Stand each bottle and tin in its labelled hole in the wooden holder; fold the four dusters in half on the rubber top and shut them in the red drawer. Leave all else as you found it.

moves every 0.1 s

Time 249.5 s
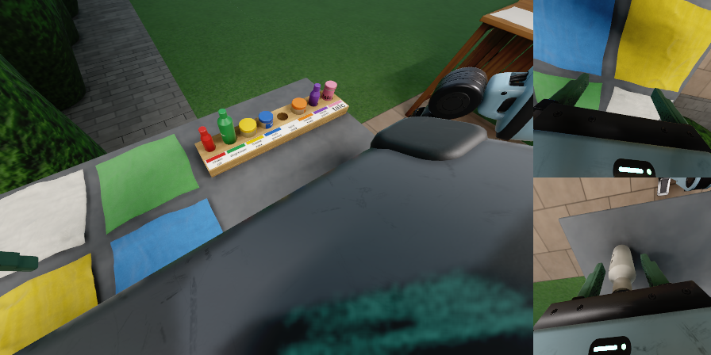C561 R590609325500600500419500441063e642529274 L396580245500600500415500448110e372538172 E469561

R500500500500500500494
hold
R500500500500500500494
hold
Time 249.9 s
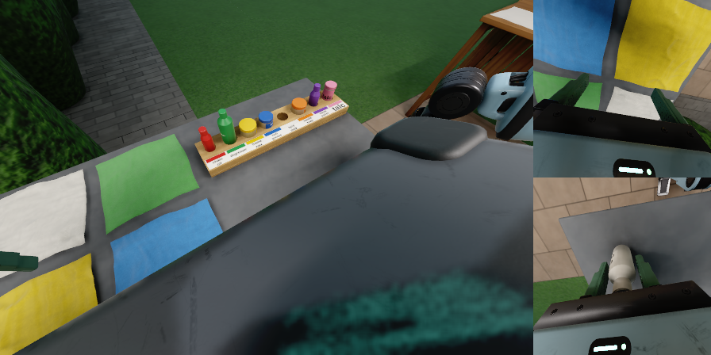C561 R590609325500600500419500441046e642529274 L396580245500600500415500448110e372538172 E469561

R500500500500500500494
hold
R500500500500500500494
hold
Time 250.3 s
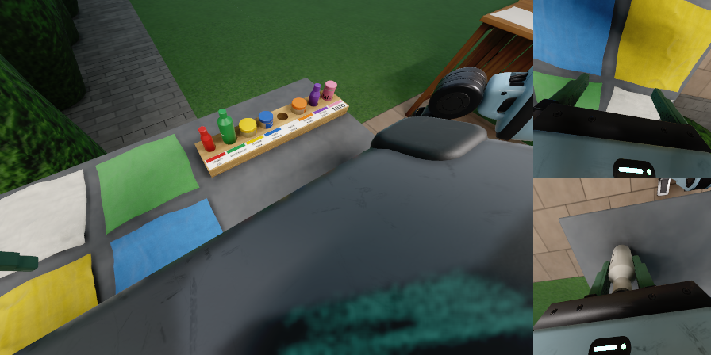C561 R590609325500600500419500441037e642529274 L396580245500600500415500448110e372538172 E469561

R500500500500500500494
hold
R500500500500500500494
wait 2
R499492501
R499484502
R498474503500499500500
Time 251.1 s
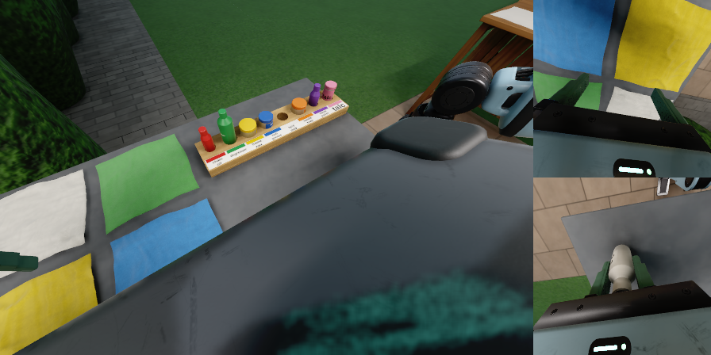C561 R590606326500600500419500442037e642529273 L396580245500600500415500448110e372538172 E469561

R495468505e500503499
R486467510499498500500e498507512
R477472516499498500500e494510528
R470482521500497500500
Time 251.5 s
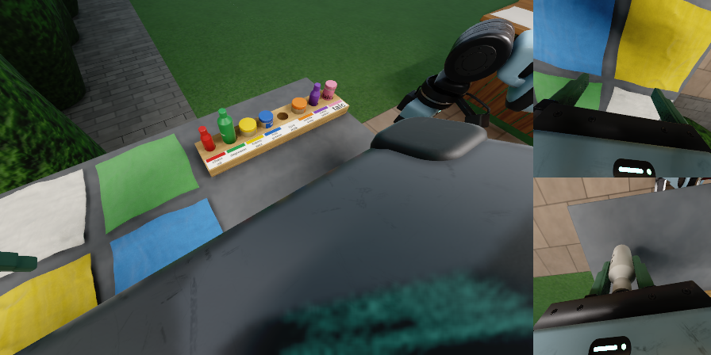C561 R584592330500600500420500439037e641531278 L396579245500600500415500448110e372538173 E469561

R465491524500496500500
R463497524500496500500
R462498524500496500500
R462498525500496500500
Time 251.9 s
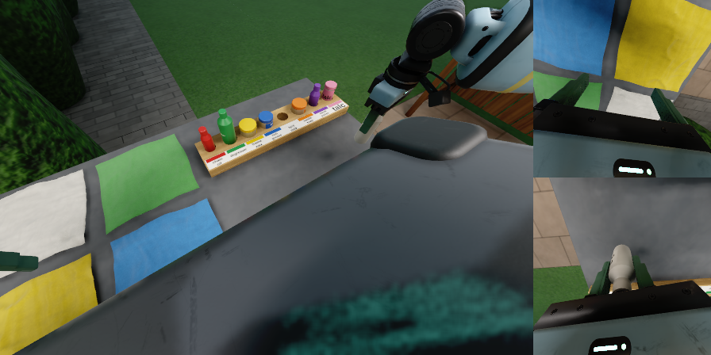C561 R570590339500600499424499435037e632537298 L396580245500600500415500448110e372538172 E469561

R462498525501496500500
R462499524501496500500
R463498524501497500500
R463498524500497500500
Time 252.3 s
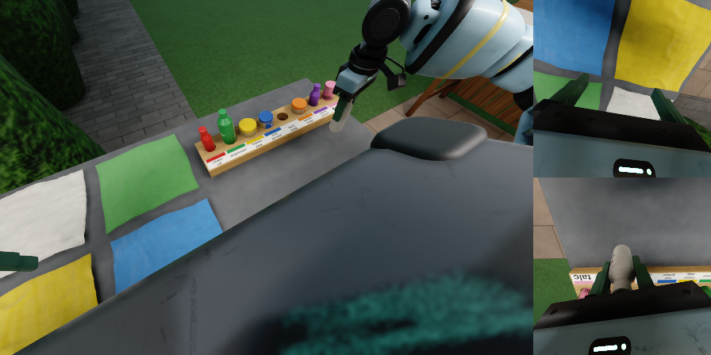C561 R551589351500600500428500431037e619543315 L396580245500600500415500448110e372538172 E469561

R462498525500496500500e465508529
R462498525501496500500e464505526
R463498524501496500500e462504524
R462499524500496500500e462504521
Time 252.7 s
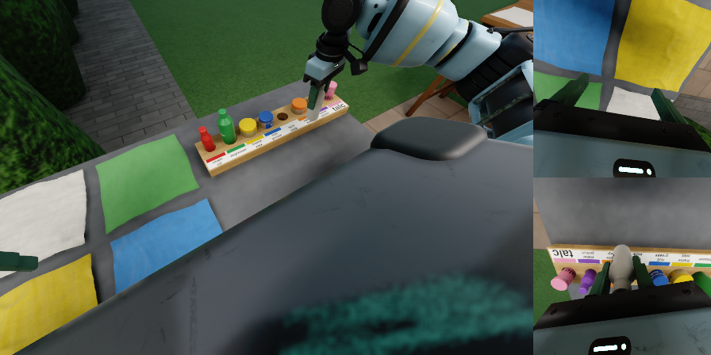C561 R534588362500600499432500427037e602546327 L396579245500600500415500448110e372538172 E469561

R462498525501496500500
R462499525501496500500
R465503523501496500500
R475513516
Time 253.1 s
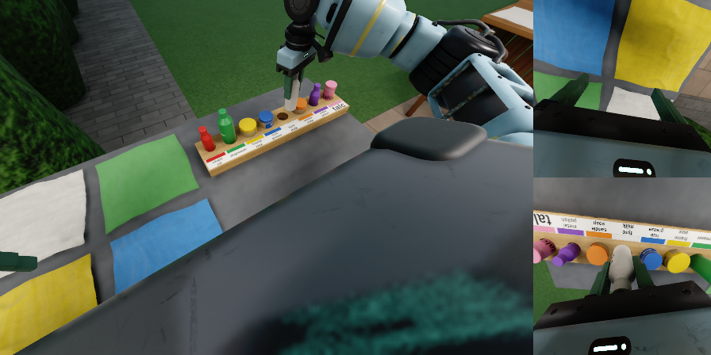C561 R520588371500600499436500423037e583547334 L396579245500600500415500448110e372538172 E469561

R487521509501499501500
R495521503
R499516501
R500508500
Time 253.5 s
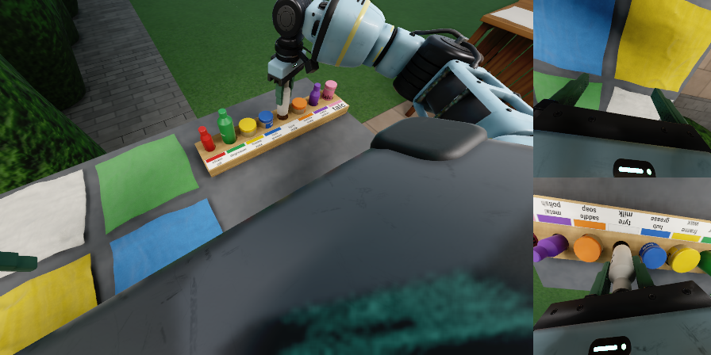C561 R514597375500600500438500422037e580551335 L396579245500600500415500448110e372538172 E469561

hold
hold
hold
R501501500
R502502500
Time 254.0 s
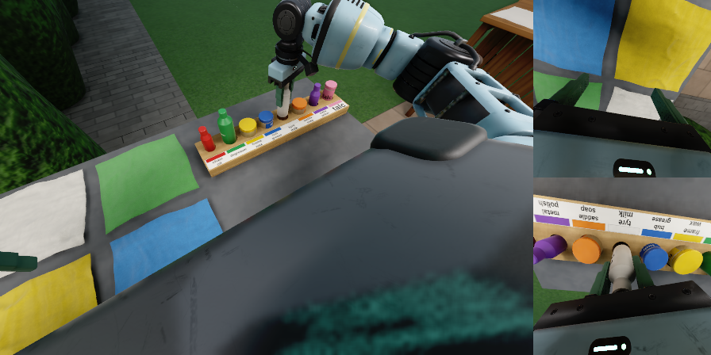C561 R514598375500600500437500422037e580551335 L396579245500600500415500448110e372538172 E469561

R502503500
R501503500
R500504500
R500505500
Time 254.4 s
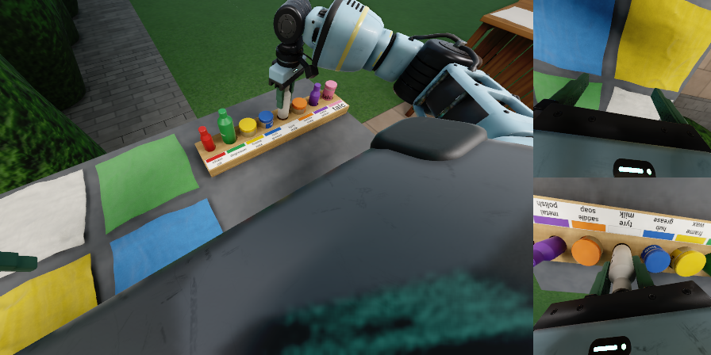C561 R515599375500600500437500422037e581552334 L396579245500600500415500448110e372538172 E469561

R500505500
R500505500
R500506500
R500506500
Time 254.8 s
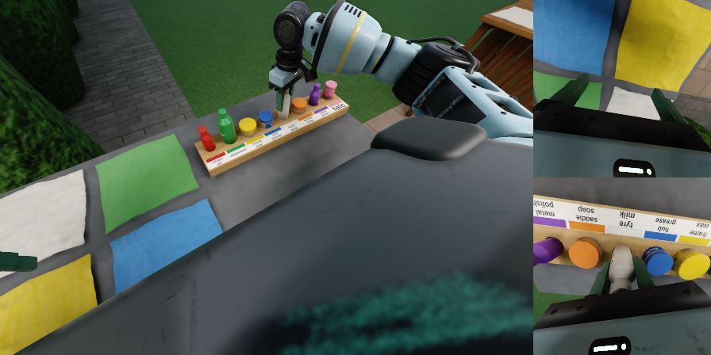C561 R515602375500600500437500422037e581553334 L396579245500600500415500448110e372538172 E469561

R500505500
R500505500
R500505499
R500505499e501498500
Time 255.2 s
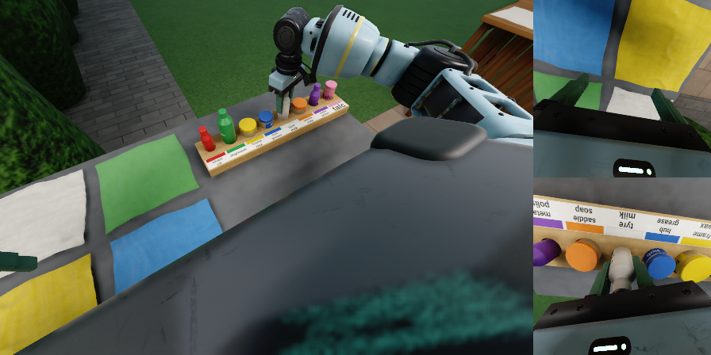C561 R515604374500600500438500422037e581554334 L396579245500600500415500448110e372538172 E469561

R500505500
R500505500
R500506500
R500505500
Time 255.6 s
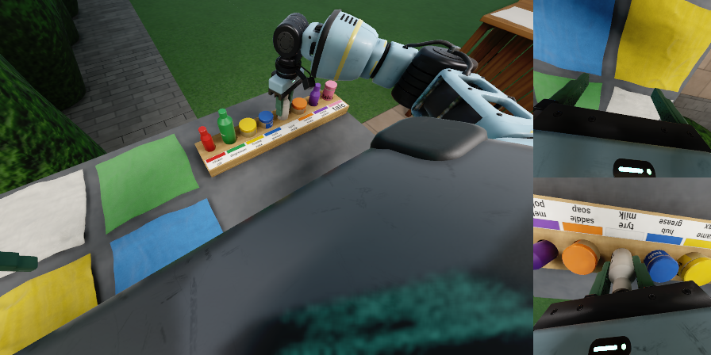C561 R515607375500600500437500422037e581554334 L396579245500600500415500448110e372538172 E469561

R500506500
R500500500
hold
hold
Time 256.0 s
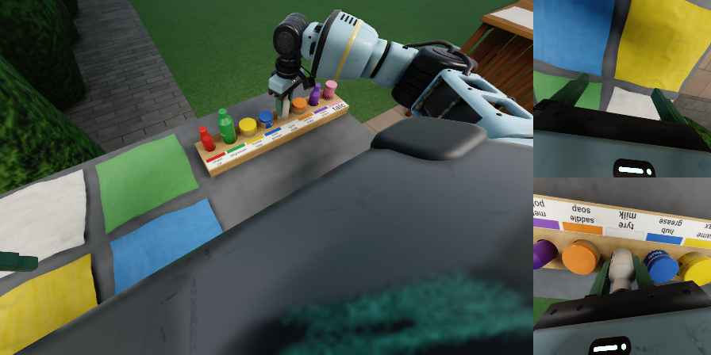C561 R515607375500600500438500422037e581554334 L396579245500600500415500448110e372538172 E469561

hold
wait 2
R500500500499500500511
hold
hold
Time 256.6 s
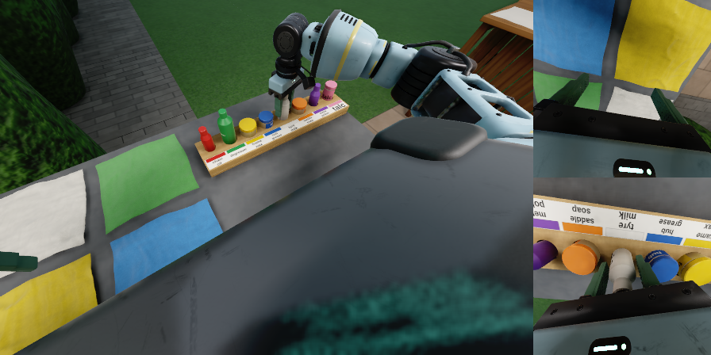C561 R515607375500600500437499422048e580554334 L396579245500600500415500448110e372538172 E469561

hold
R500499500
R500493500 L503501501500503500500
R500484500 L507503502500506500495
R500474501 L512505504500509500500
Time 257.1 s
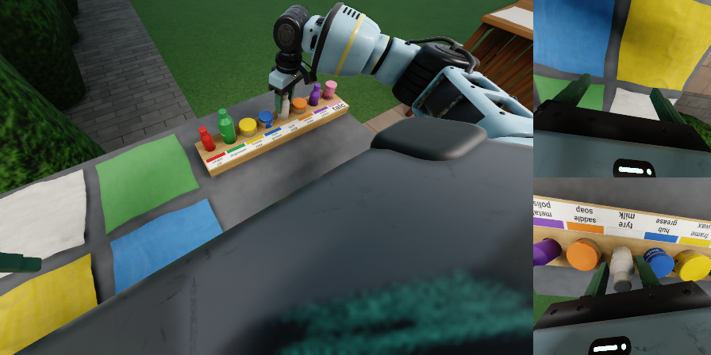C561 R515602375500600500438499422048e581553334 L398580245500600500412500453105e372538173 E469561

R500466500 L517506506500512500496
R498463493500497500500 L520507506500515500500
R496466484500493500503 L521508507500517500496
R494478473500489500500 L521509507500517500500
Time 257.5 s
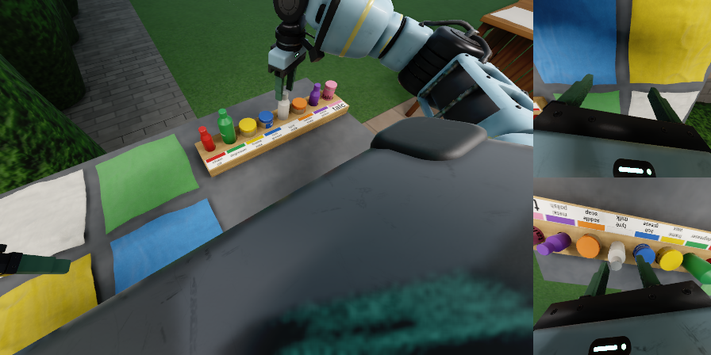C561 R514588371499600500442500419048e581548335 L406583248500600500404500472097e371539180 E469561

R492493465500485499500 L521509507500517500496
R491501462500484499500e504499499 L522508507500517500500
R490502461499484500500 L522508508500517500496
R491502462499484500500 L521508508500517500500
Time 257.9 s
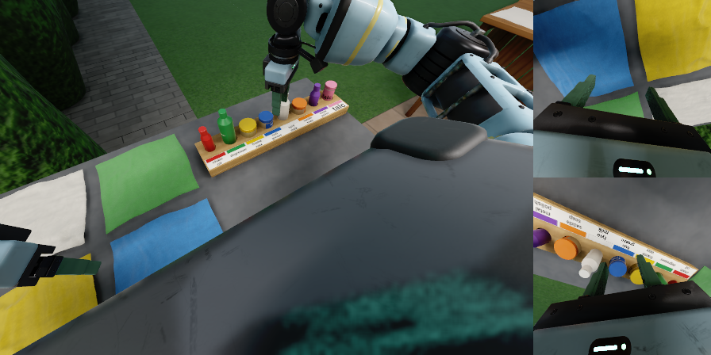C561 R509587353500600500465500406051e583547335 L417587252500600500400500501089e370541189 E469561

R491503462499484500503 L521508507500517500496
R490503461499484500500 L522508507500517500500e501501522
R490502461499484500503 L522508507500517500496
R491502461500484500500 L522508507500517500500
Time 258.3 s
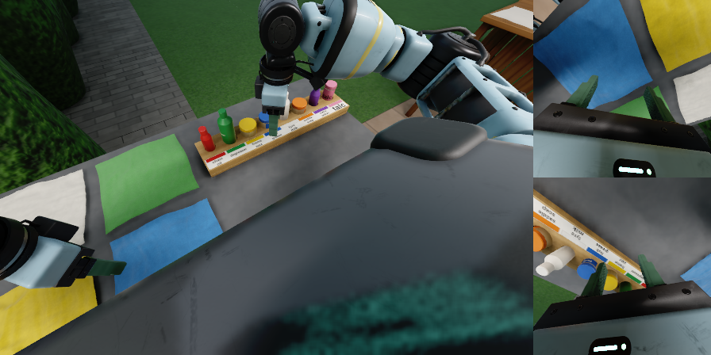C561 R506587338500600500486500401055e581549335 L425590255499600500403499524081e371542200 E469561

R491502462500484501500 L521508507500517499495
R491503461499483500500e488501502 L521509508500517499500
R490502461499483500500e485500503 L521509508500517500496
R490502461499484500500 L522508507500517500500
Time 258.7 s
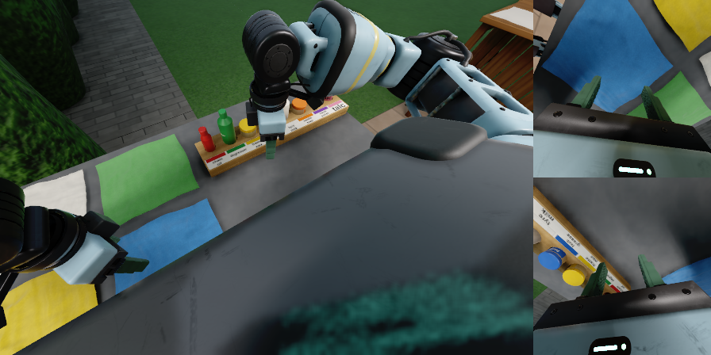C561 R501589318500600500515500401055e575550336 L436595258500600500414500552072e374544210 E469561

R491503462499484500504 L522508507500517500496
R491502462500484500500e480494504 L522508507500517500500
R491503462500484500500e476490503 L521508507500516500496
R491507461499485500500e472499501 L521508508501516500500
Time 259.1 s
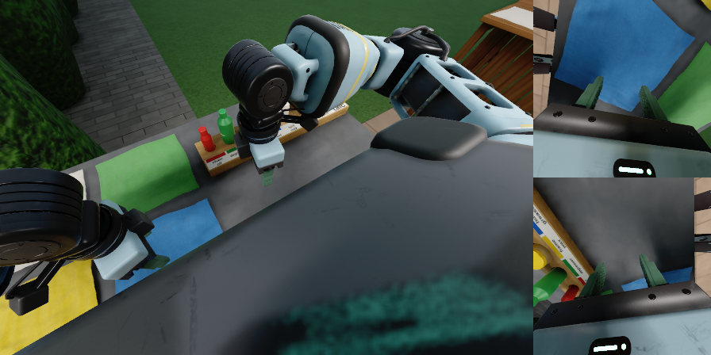C561 R497590302500600500539500408059e565549337 L445598262500600500430500572064e378547222 E469561

R492513461499487500500e472508500 L521508508501517500497
R494518467500491500500 L519507506500515500500
R496521476500496500500 L516506505500512500500
R498520485 L512505504500509499500
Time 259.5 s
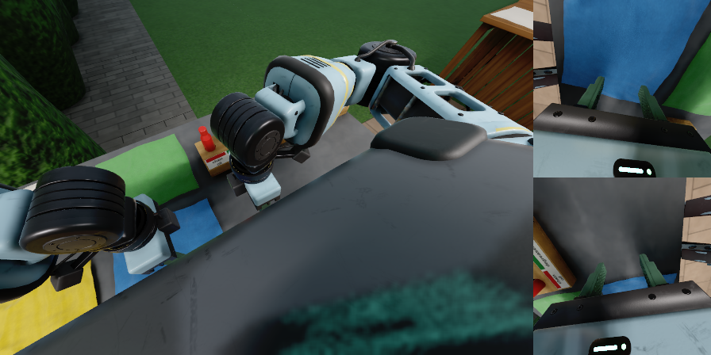C561 R494598288501600500549499413059e555553336 L453601264500600500447500585061e383549231 E469561

R500515490 L509503503500507499500
R500507495
R500502498
L500500500
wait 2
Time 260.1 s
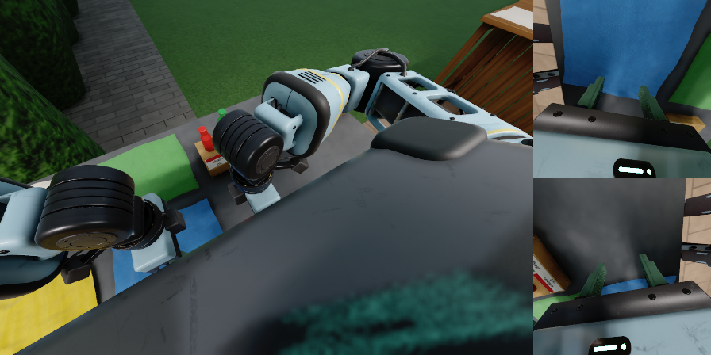C561 R494601287501600500548499412059e553556336 L455602265500600500451500587061e384550233 E469561

B500503500
B500508500
B499515500
B499521500
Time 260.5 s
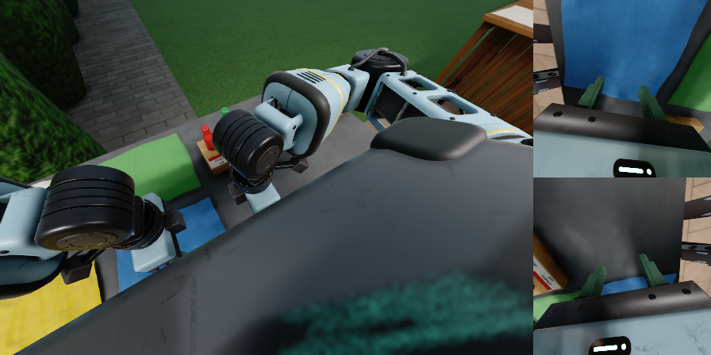C561 R494601286500600499548499412059e553556335 L455602265500600500451500587061e384550232 E469561

B499526499
B499530499
B499533499
B499534500
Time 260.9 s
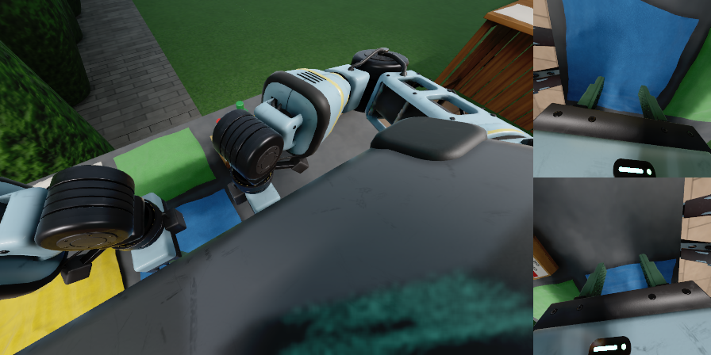C561 R494601287500600500548499412059e553556336 L455602265500600500451500587061e384550233 E469561

B498534500
B498532500
B499529499
B499526499
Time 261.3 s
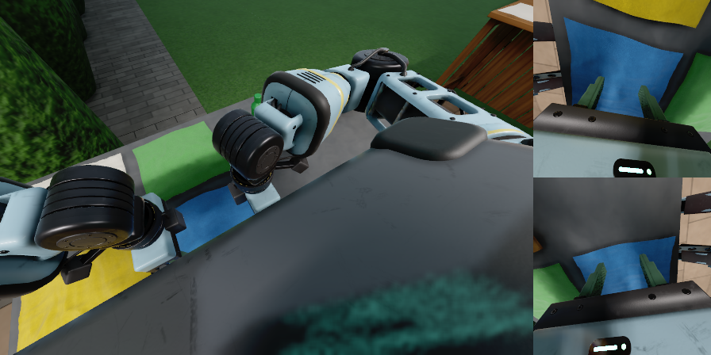C561 R494601287501600500548499412059e553556336 L455602265500600500451500587061e384550233 E469561

R500501501 B499522500
B500516500
B500509500
hold
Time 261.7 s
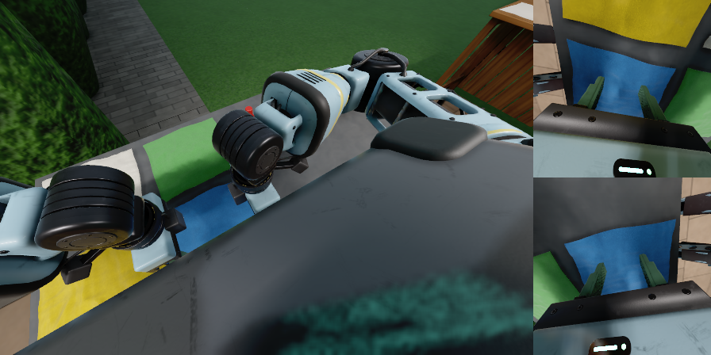C561 R494601287501600500548499412059e554556336 L455602265500600500451500587061e385550233 E469561

hold
hold
hold
hold
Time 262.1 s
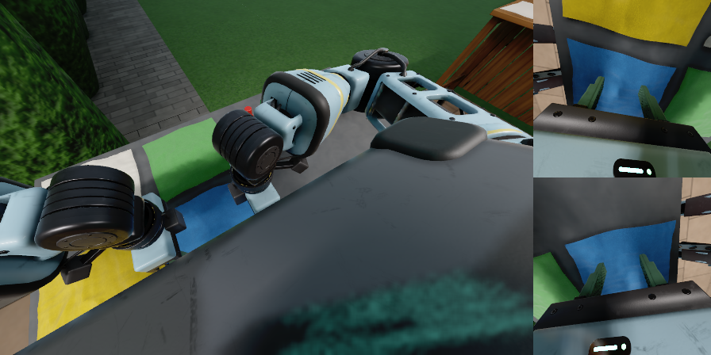C561 R494601287501600500548499412059e553556336 L455602265500600500451500587061e384550233 E469561

hold
hold
R500504500 L500504500
R500510500 L500509500
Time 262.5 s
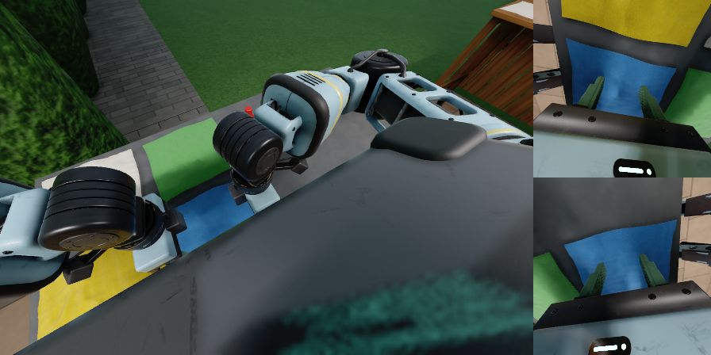C561 R494603287501600500548499412059e553556336 L455603265500600500451500587061e384550233 E469561

R499515501 L500515500
R499519501 L500519500
R500523501 L500522500
R499524501500500501500 L500524500
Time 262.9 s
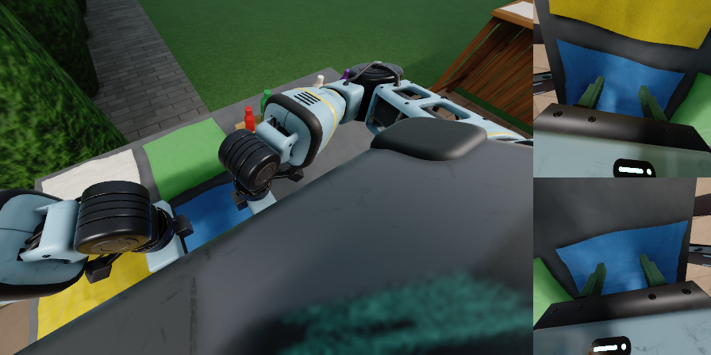C561 R494612287501600500548499412059e554561335 L455612265500600500451500587061e385555232 E469561

R499522500 L500522501
R500518500 L500518500
R500513500 L500513500
R500509500 L500509500
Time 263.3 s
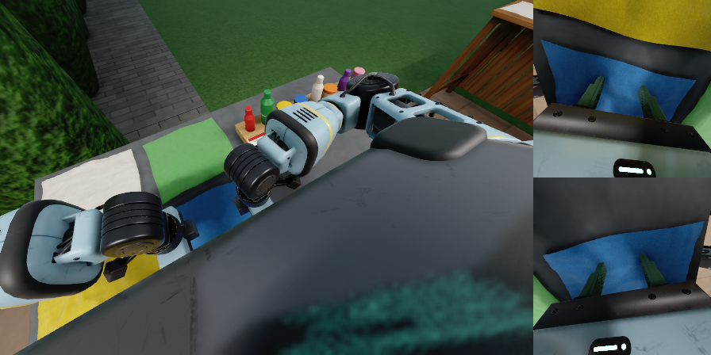C561 R494619287500600500548500413059e556566333 L455619265500600500451500587061e385560231 E469561

R500505500 L500504500
hold
L500500500
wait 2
R500501500 L500501500
R500502500 L500502500
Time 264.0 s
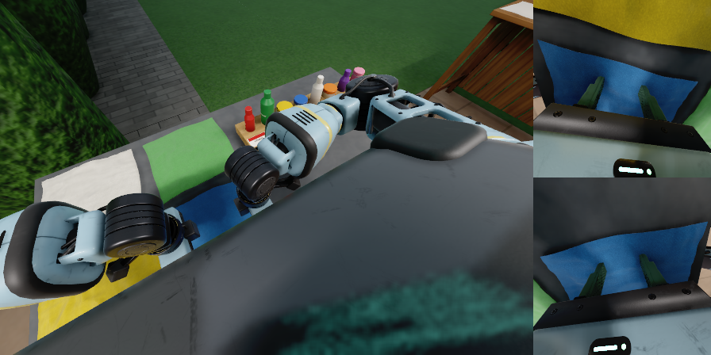C561 R494620287500600500548500413059e556567333 L455620265500600500451500587061e385561231 E469561

R500503500 L500503500
R500503500 L500503500
R500503500 L500503500
R500502500 L500503500
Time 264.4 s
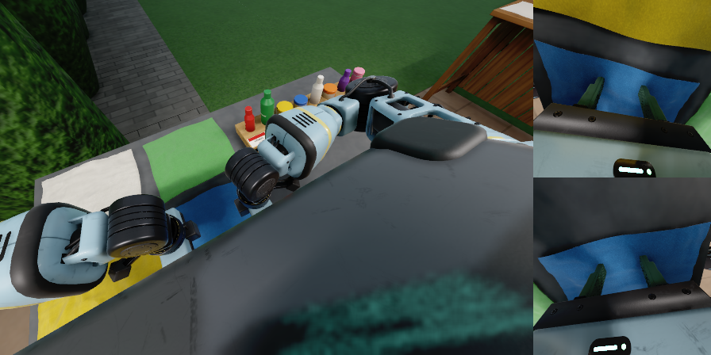C561 R494621287500600500548500413059e556567333 L455621265500600500451500587061e385562230 E469561

R500502500 L500503500
R500503500 L500502500
L500501500
L500501500500501500497
hold
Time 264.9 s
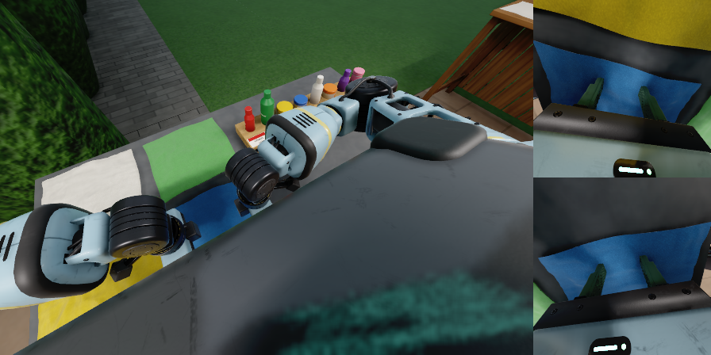C561 R494621287500600500548500412059e556567333 L455622265500600500451500587061e385562230 E469561

L500501500500500500490
hold
L500501501500500500509
hold
